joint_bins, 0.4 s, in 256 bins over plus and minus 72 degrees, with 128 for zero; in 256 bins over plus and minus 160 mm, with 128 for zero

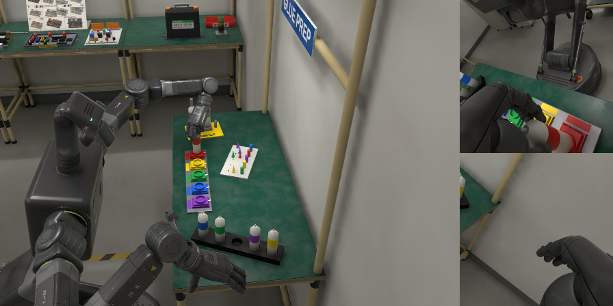R joints 128 81 -88 115 89 -83 29, 450 -368 1022, 0 0 -100, 100 9 0, 96, tips 15 -12 123, 21 106 124, 4 106 125, -13 107 122, -28 104 102. L joints 118 66 -118 56 129 -110 -133, 430 517 867, 2 -1 -100, 56 83 0, 25, tips 15 -26 124, 24 -65 125, 6 -68 125, -10 -43 56, -22 -42 51. Torso joints 177. Base. Camera 418 -1006 1898, 8 80 -60, 99 -11 0

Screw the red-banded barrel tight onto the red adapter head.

128 128 128 128 128 128 128 255 128 128 128 128 128 128 128 128 128 128 128 128 128 128 128 134 119 113 131 118 122 89 27 127 131 129 128 127 129 128 127 129 128 128 128 128 128 128 129 128 128 128
